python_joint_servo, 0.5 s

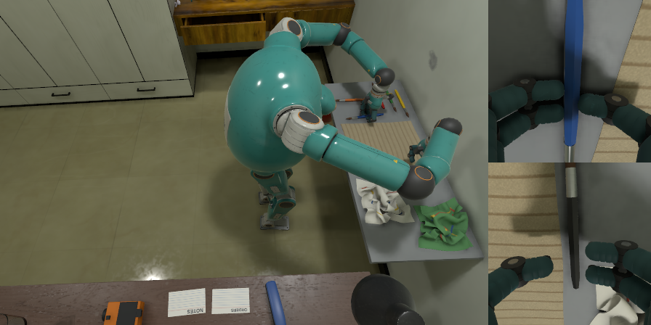R joints 82 53 -76 88 -92 80 -39, 506 -194 885, 0 0 -100, 2 -100 0, 26, tips 0 -22 129, 12 21 131, -12 21 131. L joints 66 44 -65 104 -110 88 -15, 419 115 829, 0 -2 -100, 8 -100 2, 10, tips 0 15 129, 12 -12 130, -12 -11 130. Torso joints 483. Base. Camera -124 -741 1840, -3 53 -85, 100 -2 -5
right.servo_j([1.426, 0.932, -1.329, 1.541, -1.613, 1.401, -0.689])
right.gripper.move(0.026)
right.move_thumb(0.000, -0.022, 0.129)
right.move_index(0.012, 0.021, 0.131)
right.move_middle(-0.012, 0.021, 0.131)
left.servo_j([1.151, 0.774, -1.129, 1.814, -1.913, 1.529, -0.269])
left.gripper.move(0.010)
left.move_thumb(0.000, 0.015, 0.129)
left.move_index(0.012, -0.012, 0.130)
left.move_middle(-0.012, -0.011, 0.130)
torso.move(0.483)
base.move(0.000, 0.000, 0.000)

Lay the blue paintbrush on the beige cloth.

right.move_thumb(0.000, -0.023, 0.129)
right.move_index(0.012, 0.021, 0.130)
right.move_middle(-0.012, 0.021, 0.130)
left.servo_j([1.179, 0.774, -1.111, 1.833, -1.886, 1.571, -0.205])
left.gripper.move(0.000)
left.move_thumb(0.000, 0.012, 0.128)
left.move_index(0.012, -0.011, 0.130)
left.move_middle(-0.012, -0.009, 0.129)
